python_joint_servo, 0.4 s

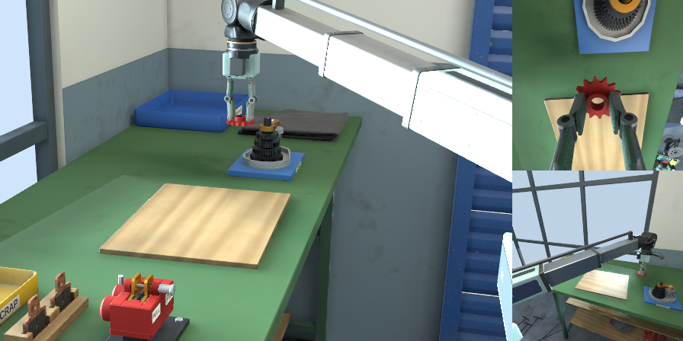R joints 45 99 212 213 0 -99 45, 673 -614 981, 0 0 -100, -100 0 0, 28. Torso joints 583. Base. Camera 283 982 1350, 21 -93 -29, -97 -22 2
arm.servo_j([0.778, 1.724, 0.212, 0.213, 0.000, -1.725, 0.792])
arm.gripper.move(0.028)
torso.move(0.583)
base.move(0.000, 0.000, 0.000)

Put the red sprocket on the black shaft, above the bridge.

arm.servo_j([0.879, 1.719, 0.239, 0.240, -0.003, -1.718, 0.691])
arm.gripper.move(0.018)
